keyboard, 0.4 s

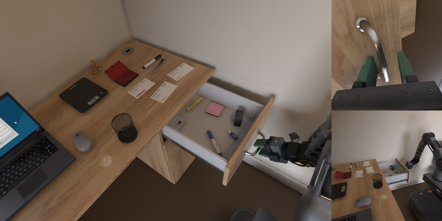R 292 840 465, -63 57 52, 45 82 -35, 42. Camera 887, -10 76 64, 99 13 0

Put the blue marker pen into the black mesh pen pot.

> d13 r49 s18 k3 q2 l4
